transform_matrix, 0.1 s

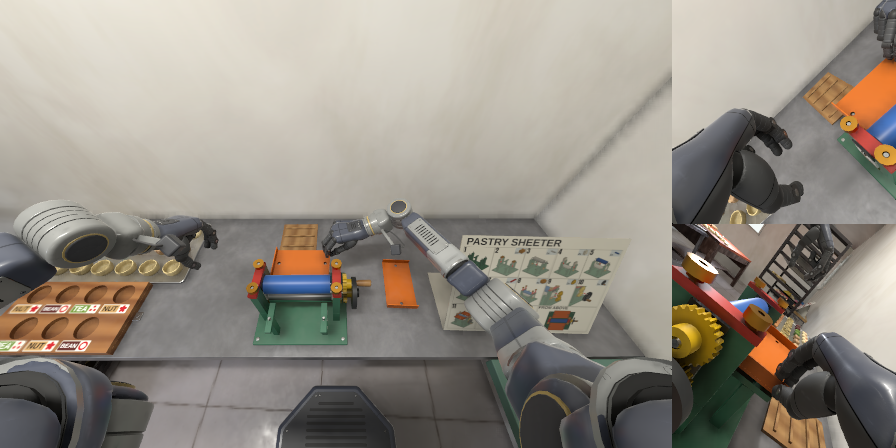R 503 17 959, -6 48 -88, -15 86 48, 0, tips 17 44 123, 23 56 125, 7 53 125, -10 43 56, -22 42 50. L 401 305 1102, 0 0 -100, -98 18 0, 40, tips 15 -19 125, 24 -75 126, 6 -75 125, -10 -40 66, -21 -39 60. Base. Head 0 48. Camera 112 1 1530, 67 0 -75, 0 -100 0
right matrix: -0.987 -0.150 -0.058 0.503 -0.159 0.865 0.477 0.017 -0.021 0.480 -0.877 0.959; gripper: 0.000; thumb: 0.017 0.044 0.123; index: 0.023 0.056 0.125; middle: 0.007 0.053 0.125; ring: -0.010 0.043 0.056; little: -0.022 0.042 0.050
left matrix: -0.177 -0.984 0.001 0.401 -0.984 0.177 -0.001 0.305 0.001 -0.002 -1.000 1.102; gripper: 0.040; thumb: 0.015 -0.019 0.125; index: 0.024 -0.075 0.126; middle: 0.006 -0.075 0.125; ring: -0.010 -0.040 0.066; little: -0.021 -0.039 0.060
base: 0.000 0.000 0.000
head: 0.002 0.839

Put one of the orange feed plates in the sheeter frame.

right matrix: -0.987 -0.149 -0.060 0.503 -0.160 0.862 0.481 0.017 -0.020 0.484 -0.875 0.955; thumb: 0.021 0.087 0.093; index: 0.017 0.025 0.104; middle: 0.002 0.023 0.101; ring: -0.010 0.044 0.055; little: -0.021 0.041 0.051
left matrix: -0.177 -0.984 0.001 0.401 -0.984 0.177 -0.001 0.305 0.001 -0.001 -1.000 1.102; ring: -0.010 -0.040 0.065; little: -0.021 -0.039 0.059
